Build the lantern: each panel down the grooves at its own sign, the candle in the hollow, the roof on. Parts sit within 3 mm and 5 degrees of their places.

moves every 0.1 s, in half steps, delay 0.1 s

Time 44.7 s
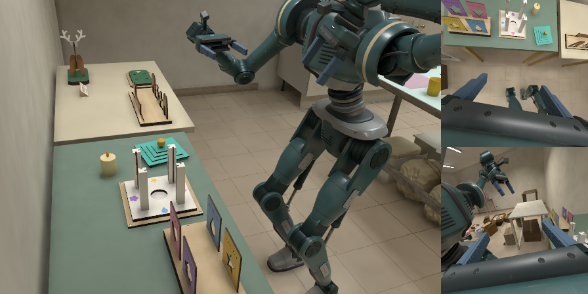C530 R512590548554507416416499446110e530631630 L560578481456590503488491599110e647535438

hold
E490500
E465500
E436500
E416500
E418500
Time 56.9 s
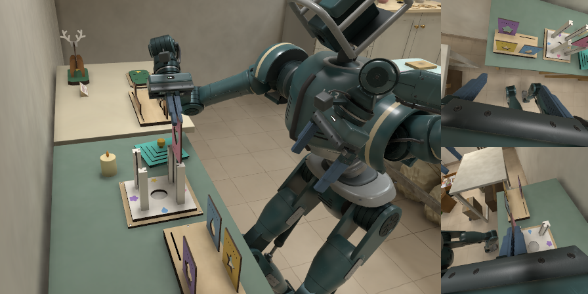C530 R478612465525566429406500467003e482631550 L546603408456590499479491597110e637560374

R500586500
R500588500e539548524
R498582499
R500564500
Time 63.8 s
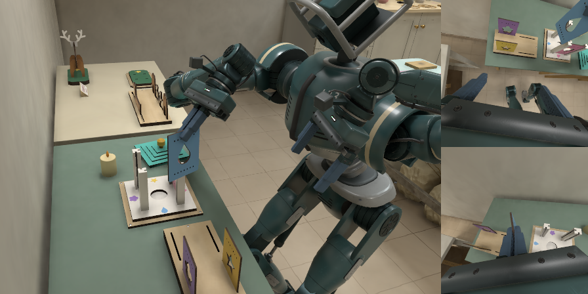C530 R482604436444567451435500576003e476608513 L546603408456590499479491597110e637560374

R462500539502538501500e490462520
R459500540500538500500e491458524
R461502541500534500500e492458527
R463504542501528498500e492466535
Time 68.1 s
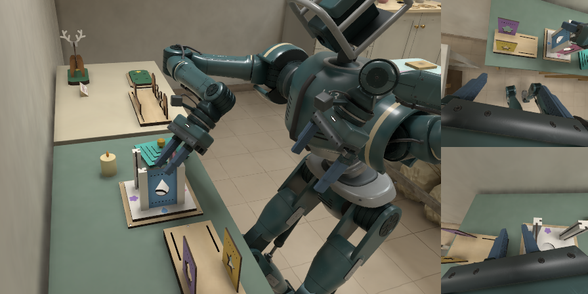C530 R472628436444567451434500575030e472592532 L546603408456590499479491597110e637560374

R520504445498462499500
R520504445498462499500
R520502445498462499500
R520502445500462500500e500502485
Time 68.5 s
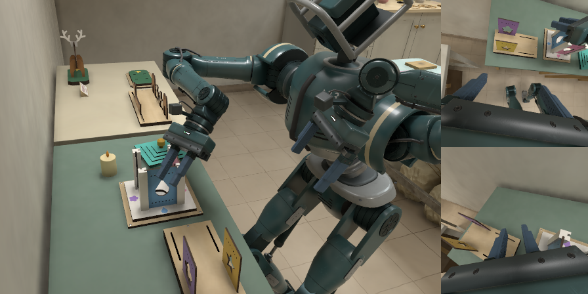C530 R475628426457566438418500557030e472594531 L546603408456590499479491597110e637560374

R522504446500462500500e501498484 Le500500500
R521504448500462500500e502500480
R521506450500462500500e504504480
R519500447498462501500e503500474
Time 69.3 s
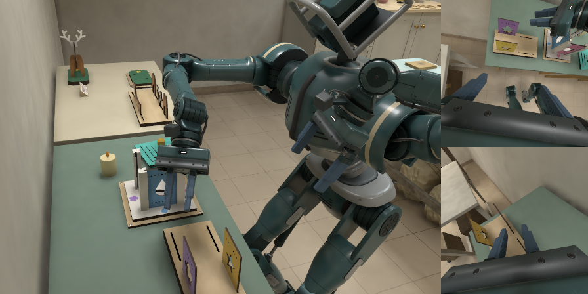C530 R484630404496566425400501506030e473594521 L546603408456590499479491597110e637560374

R520502452498462501500
R520504452498464501500
R518504451499464502500
R518502457499470502500
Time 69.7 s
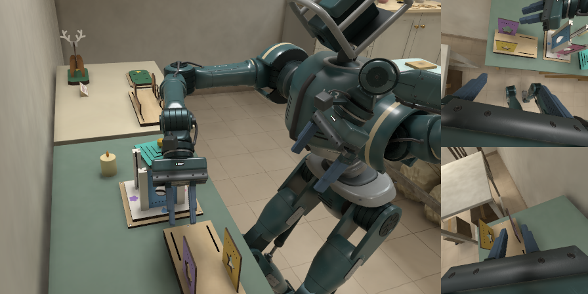C530 R488631394516565426402500479030e475598511 L546603408456590499479491597110e637560374

R514502465499480502500
R508504477500490500500
R503504488
hold
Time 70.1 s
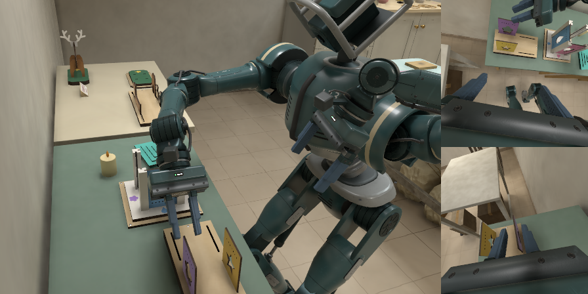C530 R491631387526565429406500467030e479601502 L546603408456590499479491597110e637560374

hold
hold
hold
R505522491
R510544480498500499490
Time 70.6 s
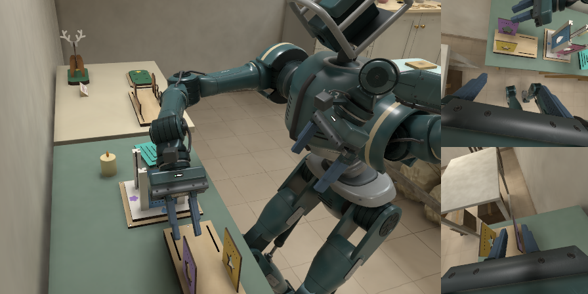C530 R491633387525565428406500467030e480602501 L546603408456590499479491597110e637560374

R510550478
R505538483
R503524488
R502514492
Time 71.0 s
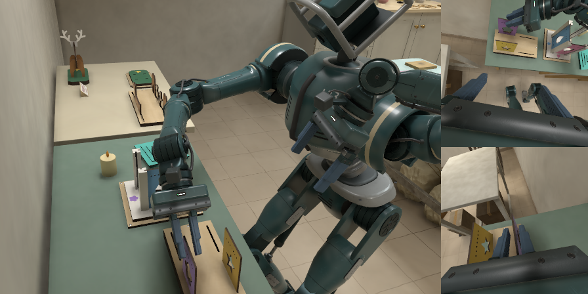C530 R493641383526565428406500467020e482606498 L546603408456590499479491597110e637560374

R501506496
hold
hold
R500500500500500500480
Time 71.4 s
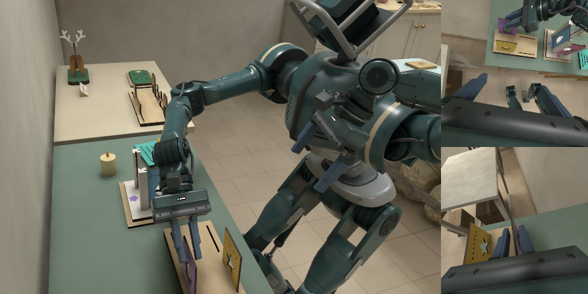C530 R493642382526564428406500467020e482607497 L546603408456590499479491597110e637560374

hold
hold
hold
R500496500
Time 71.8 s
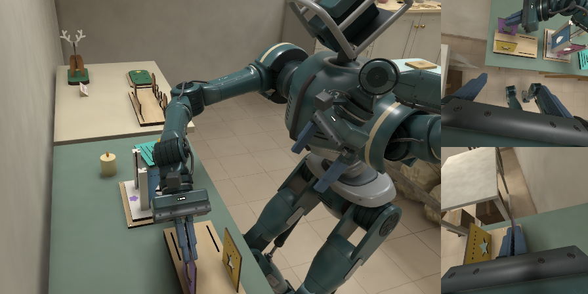C530 R493642382526564428406500467003e482607497 L546603408456590499479491597110e637560374

R502478501
R501454502
R499426504
R496408507
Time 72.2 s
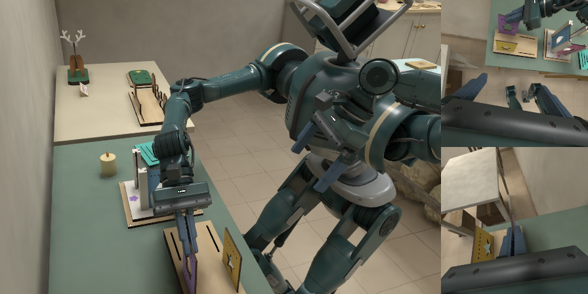C530 R493636383525564428406500467003e482605497 L546603408456590499479491597110e637560374

R491396518
R484396533
R473406551
R467422565
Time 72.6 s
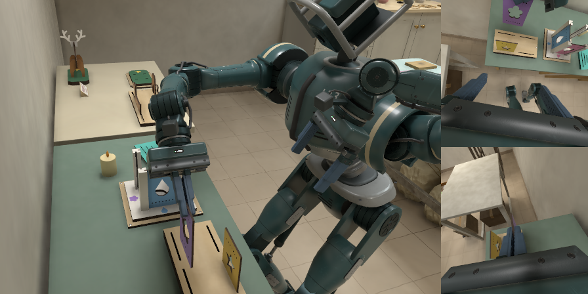C530 R490615388525564428406500467003e480594500 L546603408456590499479491597110e637560374

R459440580
R454458589
R452478595
R449490598e481502588
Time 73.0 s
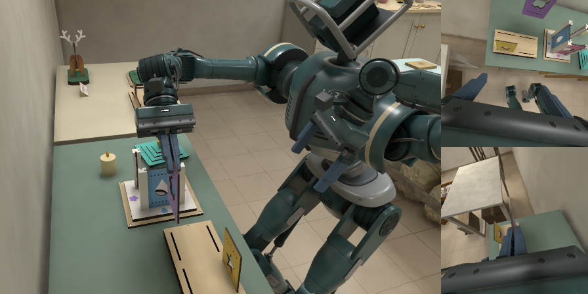C530 R480603407525564428406500467003e474590518 L546603408456590499479491597110e637560374

R449498600502500501500
R449500600
R449502600
R447500597
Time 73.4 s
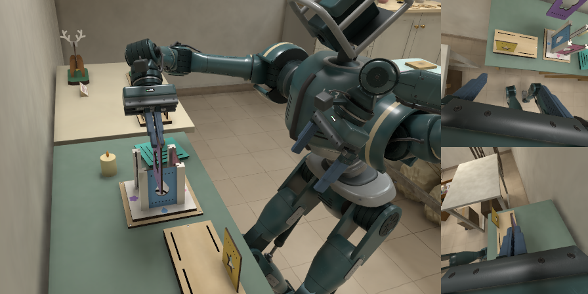C530 R471603425525565428406499467003e472591532 L546603408456590499479491597110e637560373

R447500597
R450502596
R455502587
R460506576
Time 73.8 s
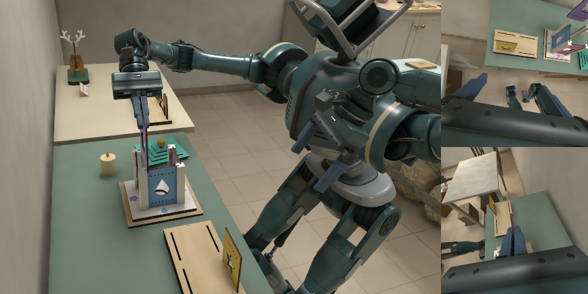C530 R459603448525565428406500467003e473595551 L546603408456590499479491597110e637560373

R472510554
R482516534
R492514514
R497508503
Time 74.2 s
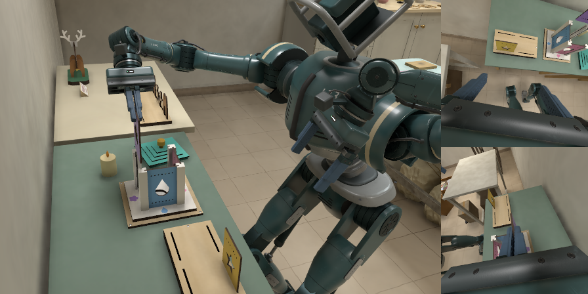C530 R455605456525565428406500467003e475596557 L546603408456590499479491597110e637560373

hold
hold
R500500500
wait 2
R500506500
R500514500498500499500
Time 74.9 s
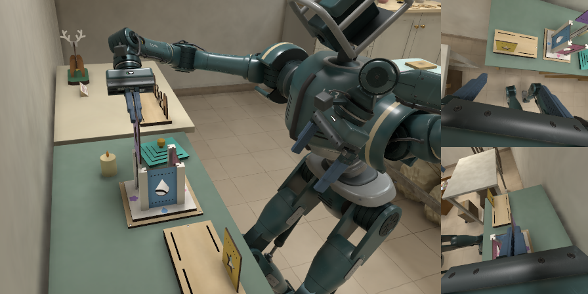C530 R455606456525565428406500467003e475597557 L546603408456590499479491597110e637560373

R500520500
R500524500
R500534500
R500550500
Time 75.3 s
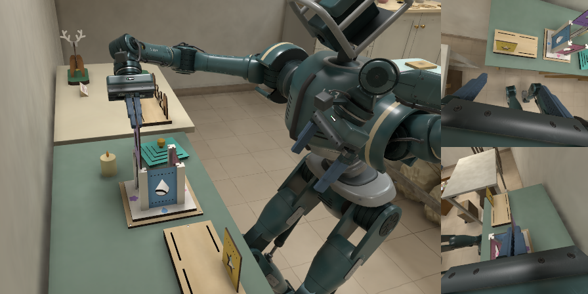C530 R455611456525564428406500467003e475599558 L546603408456590499479491597110e637560373

R498570499
R498586499e506528510
R500590500e506526510
R499582502
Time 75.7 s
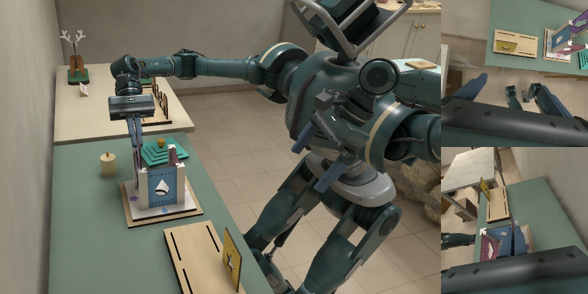C530 R455625456525564428406500467003e476604560 L546603408456590499479491597110e637560373

R500564500
R500548500
R500532500
R498518499
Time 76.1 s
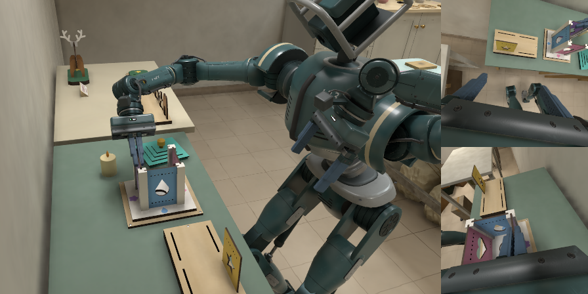C530 R455639456525564428406500467003e478609561 L546603408456590499479491597110e637560374

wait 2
R500504500
hold
R500504500501500498515
hold
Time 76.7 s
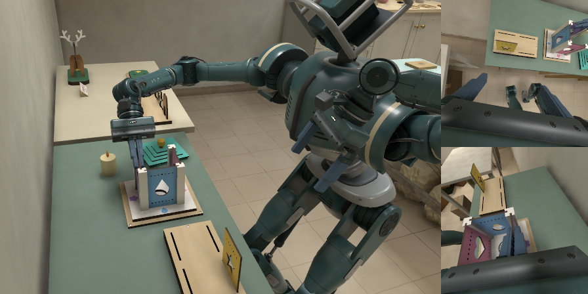C530 R455639456525564428406500467003e478609561 L546603408456590499479491597110e637560374

R498500499500500500500
R500498500
R500492500500500500512
R505462495
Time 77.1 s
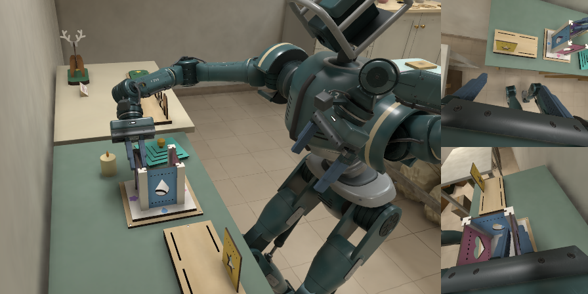C530 R455640456526564428406500467018e477610561 L546603408456590499479491597110e637560374

R513432485
R538438461
R562464436
R577490420502500501500
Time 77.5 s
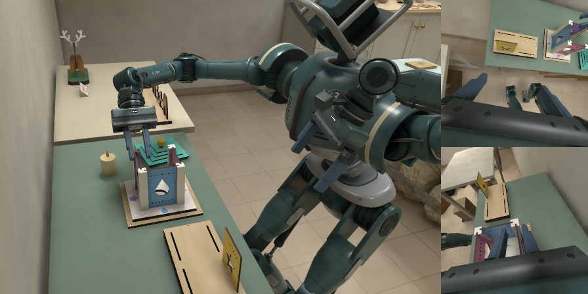C530 R458629452526564428406500467030e476606559 L546603408456590499479491597110e637560374

R580500417
R580504417
R580506417e488488432
R580506415
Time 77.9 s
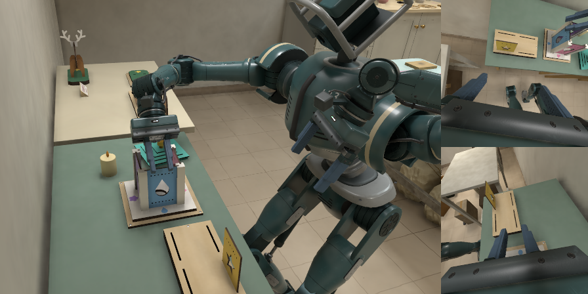C530 R474628435525565429406500467030e473605548 L546603408456590499479491597110e637560374

R580506417
R578506416
R578504416
R578506416501500502500
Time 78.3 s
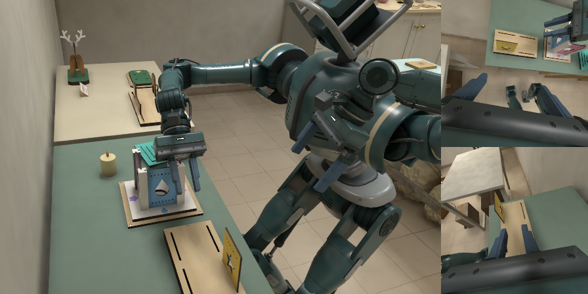C530 R491630418525565428406500467030e472603532 L546603408456590499479491597110e637560374

R577506420
R568504430
R553502444
R539502459
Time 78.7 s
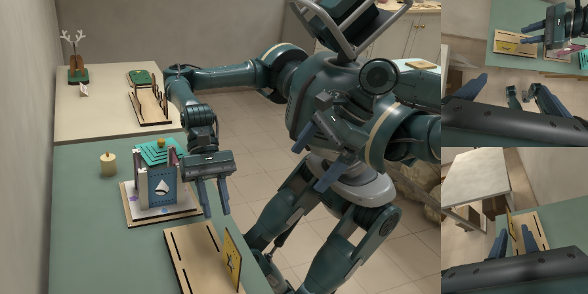C530 R506631401525566429406500467030e475601513 L546603408456590499479491597110e637560374

R525502472
R513504485
hold
hold
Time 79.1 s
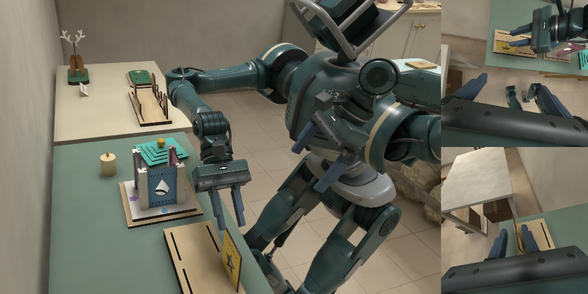C530 R512631395525566429406499467030e477600506 L546603408456590499479491597110e637560374

hold
hold
hold
R503524490501500498500
R505544481501500498490
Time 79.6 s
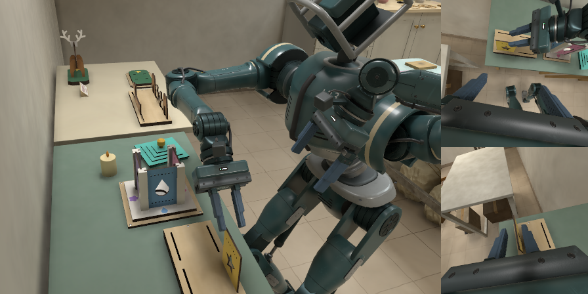C530 R513633394525566429406500467030e478601505 L546603408456590499479491597110e637560374

R508550479
R507536483
R503524488
R502516494
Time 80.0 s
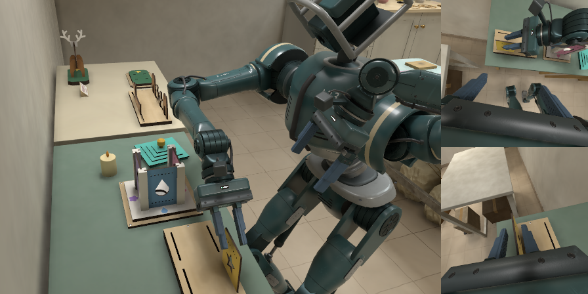C530 R514640390525566429406500467025e479605502 L546603408456590499479491597110e637560374

hold
hold
hold
R500500500500500500480
hold
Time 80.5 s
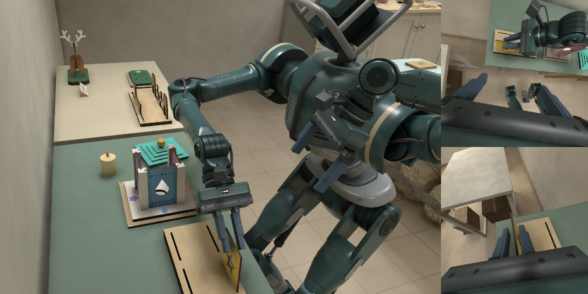C530 R514642390525566429406500467020e480606502 L546603408456590499479491597110e637560374

hold
hold
hold
hold
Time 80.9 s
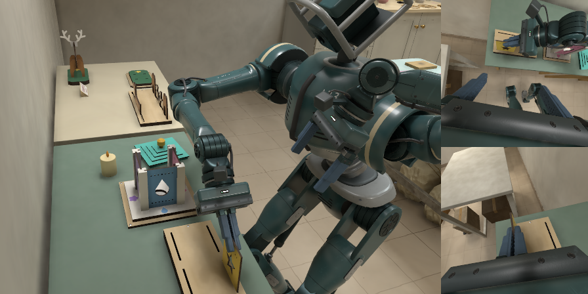C530 R514642390525566429406500467003e480606502 L546603408456590499479491597110e637560374

R500488500
R500466500
R500440500e496460501
R499420504500502500500e496450501
R493410509500512500500
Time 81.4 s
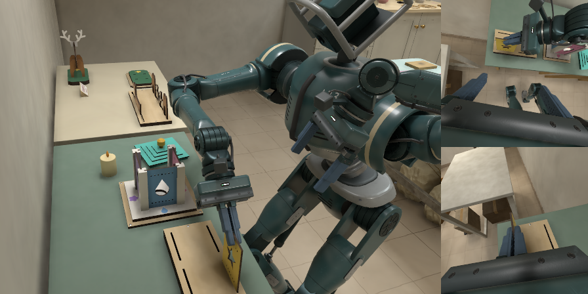C530 R514636390525566429406500467003e479602502 L546603408456590499479491597110e637560374

R487416515500526500500
R479426523500534500500
R472430532500538500500
R468436541500538500500
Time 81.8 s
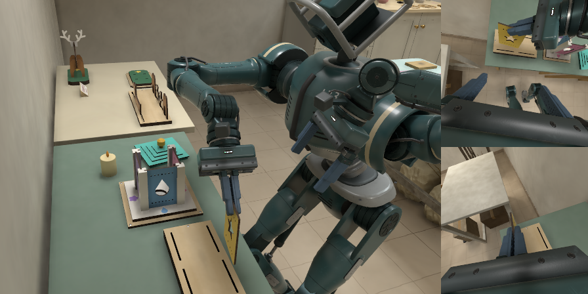C530 R511617394511566425401500485003e478588506 L546603408456590499479491597110e637560374

R463446550500538500500
R459458557500538500500
R455468564500538500500
R454478568500538500500
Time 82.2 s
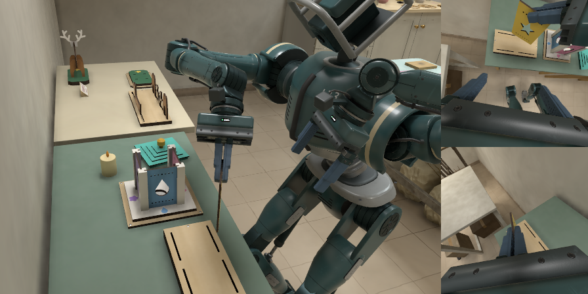C530 R504607403493566425400500509003e477581512 L546603408456590499479491597110e637560374

R451488569501538498500e493478552
R453494572501538498500e496480551
R453498572502538501500e497484547
R452500574502540501500e498488545
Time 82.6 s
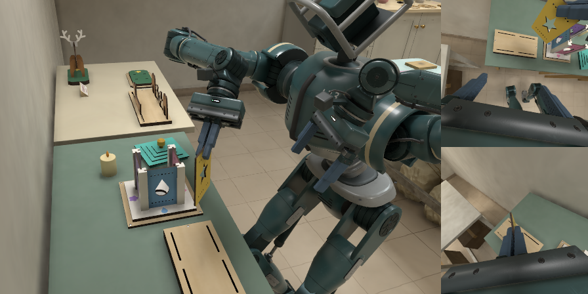C530 R494603417473565429407501536003e475576523 L546603408456590499479491597110e637560374

R450500573502540501500e498492543
R452500574500538500500e500492544
R452502574500538500500e502490544
R454500574500538500500
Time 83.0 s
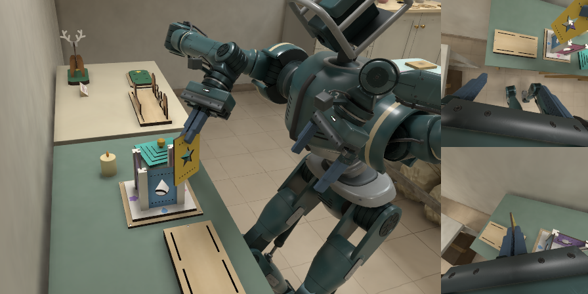C530 R484603433455566440420500560003e475575533 L546603408456590499479491597110e637560374

R454502574502538501500
R454500574502538501500
R453500576500538500500
R453500576500538500500
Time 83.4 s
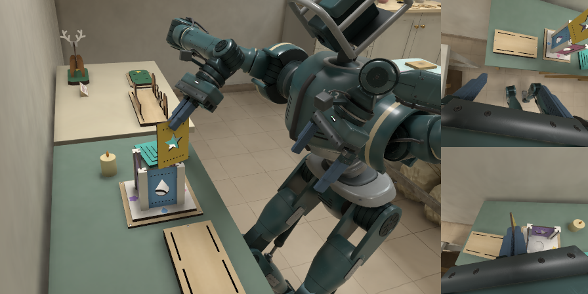C530 R474603448440566455440500580003e475574541 L546603408456590499479491597110e637560374

R453500576500538500500
R456502573501532498500e509500542
R459504570501522498500e511504555
R467508557500510500500
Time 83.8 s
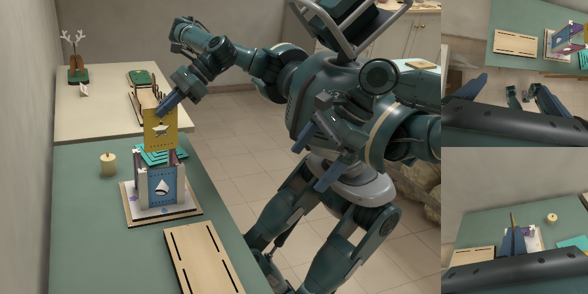C530 R464604466430566473464500593003e477575553 L546603408456590499479491597110e637560374

R476512539
R488514521
R495510509
R499506502
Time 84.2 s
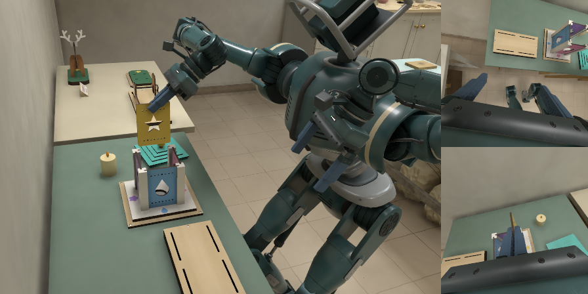C530 R459606473429566474466500594003e478577560 L546603408456590499479491597110e637560374

hold
hold
hold
R500504500502502501500
R501510498
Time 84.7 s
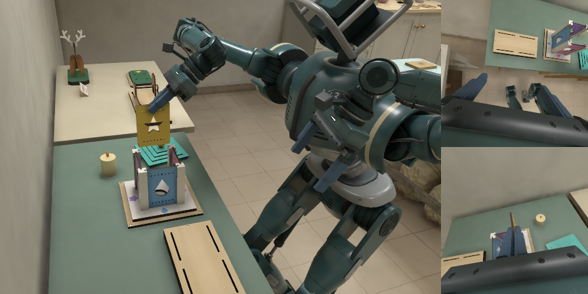C530 R459606474429566474466500594003e478578560 L546603408456590499479491597110e637560374

R501518498502502501500
R500522500
R499534502
R500548500
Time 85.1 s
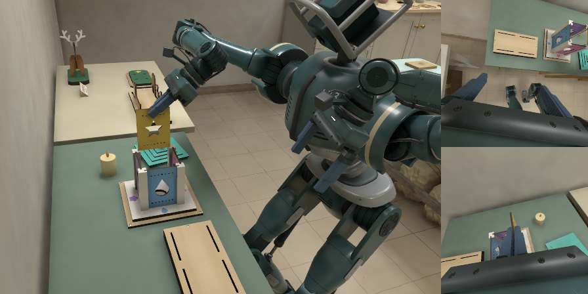C530 R459610473429566476467499595003e478579559 L546603408456590499479491597110e637560374

R498570499
R498584499e494532498
R500590500
R502582501
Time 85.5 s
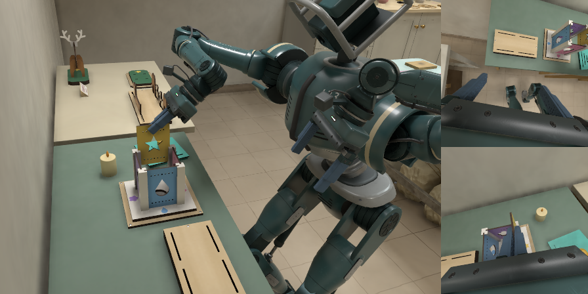C530 R459623473429566476467499595003e476585559 L546603408456590499479491597110e637560374

R500566500501500498500
R500548500
R500530500
R500516500
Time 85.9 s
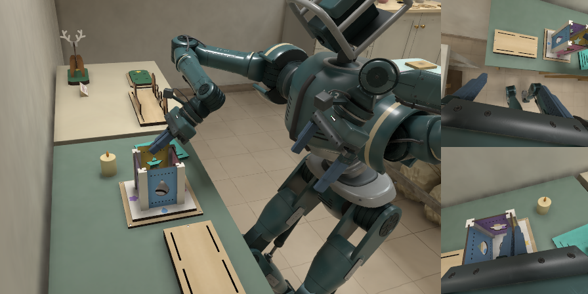C530 R459638473429566476467499595003e475592558 L546603408456590499479491597110e637560374

R500508500
hold
hold
R500506500501500498515
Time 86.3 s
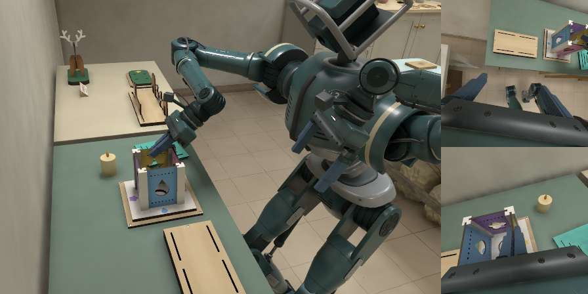C530 R459639474428566476467499595003e475592558 L546603408456590499479491597110e637560374

hold
hold
hold
R500494500500500500540
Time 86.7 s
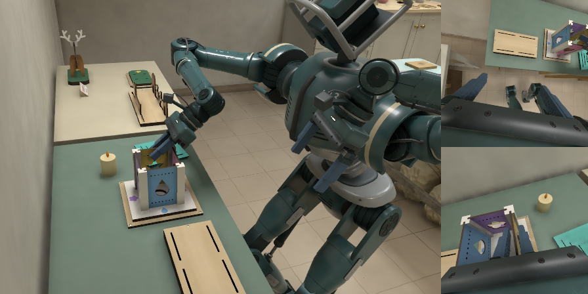C530 R459640473429566476467499595018e475593558 L546603408456590499479491597110e637560374

R498468501502498499540
R495444503505494495540
R486444506510488488539e512462524
R474460511516480482500
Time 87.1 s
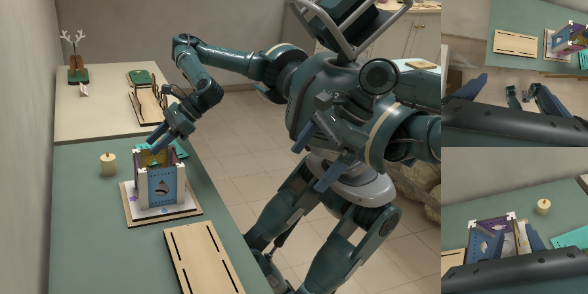C530 R458631474433570476463497593054e476588560 L546602408456590499479491597110e637560374

R462478516519476478500
R455492518519476478500
R453498520518476480500
R452502522518476480500
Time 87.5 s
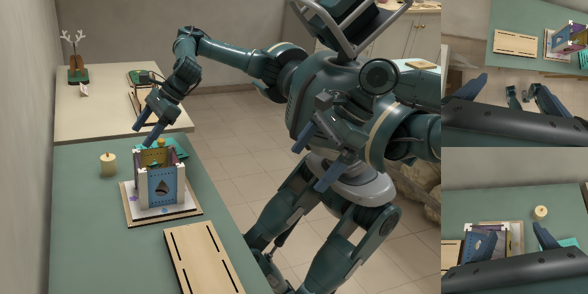C530 R450628477447581476449492586075e479585565 L546603408456590499479491597110e637560373

R452502524519474478500
R452504524519476478500
R452506522518476480500
R454512522518476480500
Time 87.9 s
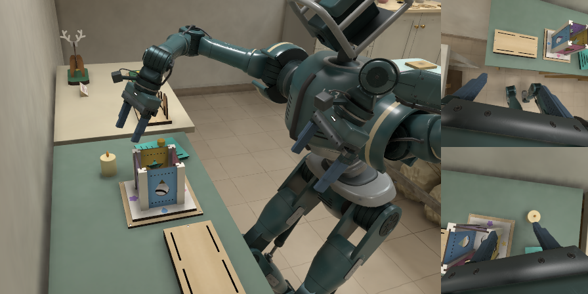C530 R439629483467592480432491573075e479585566 L546603408456590499479491597110e637560373

R456518523520474481500
R456524523521474479500
R461532520521476479500
R465538519518476480500
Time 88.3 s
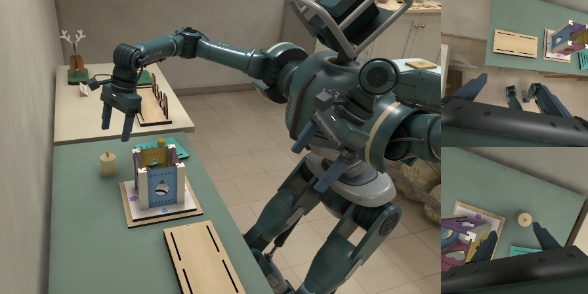C530 R431633487482598487420493560075e477585561 L546603408456590499479491597110e637560373

R470542518518476480500
R475542516518478482500
R480536511512484487500
R487528509506492493500
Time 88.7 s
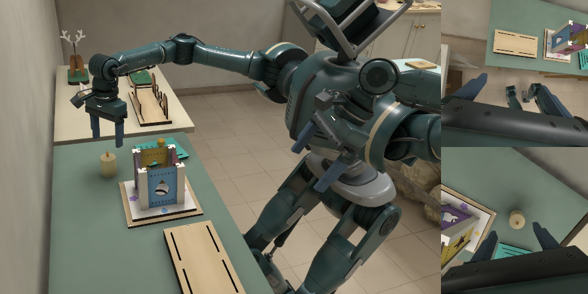C530 R426642490498600498411499546075e474588552 L546603408456590499479491597110e637560373

R492518506
R498510501502500501500
hold
hold
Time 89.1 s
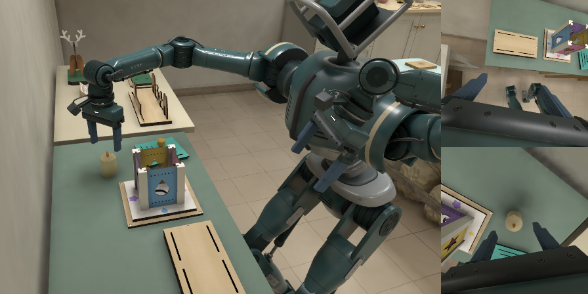C530 R424645491500600500410500544075e473590549 L546603408456590499479491597110e637560373

hold
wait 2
R502526501
R504550501500500500485
R503558503
